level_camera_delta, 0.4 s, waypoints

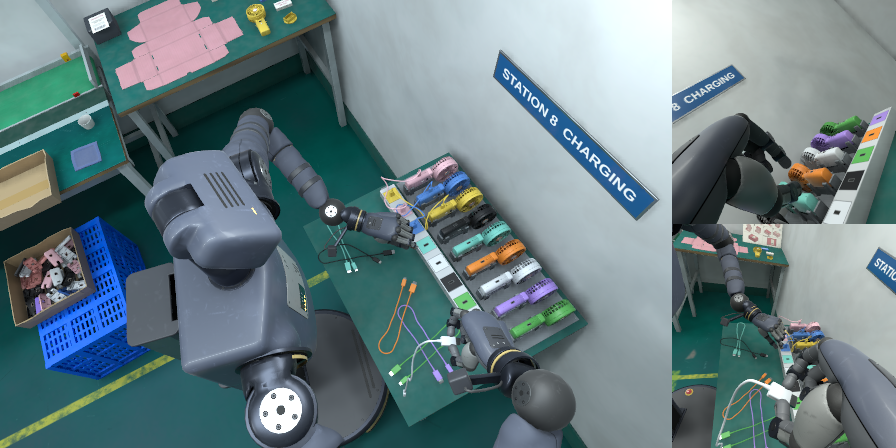R 95 790 158, -38 92 3, 3 -2 100, 4, tips 17 33 107, 18 59 108, 6 45 63, -10 43 56, -22 42 51. L 51 1062 465, 69 71 -15, -64 69 33, 8, tips 15 -30 125, 16 -62 126, 6 -44 75, -10 -40 66, -22 -39 59. Base. Camera 1224, -12 88 45, 99 14 0

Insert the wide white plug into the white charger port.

R513499537501500500496t501514493i504483488m500500501r500500500l501499501 L499500500500500500501t500500500i500500500m500500500r500500500l500500500 B500500500
